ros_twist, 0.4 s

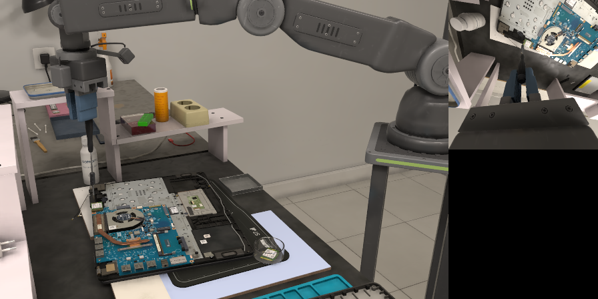R 601 193 215, 0 0 -100, -96 28 0, 13. Camera 42 901 477, 34 -87 -36, -93 -36 0

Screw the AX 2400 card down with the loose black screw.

twist: {linear: {x: -0.007, y: -0.003, z: 0.001}, angular: {x: 0.00, y: 0.01, z: 2.01}}
gripper: {position: 0.007}
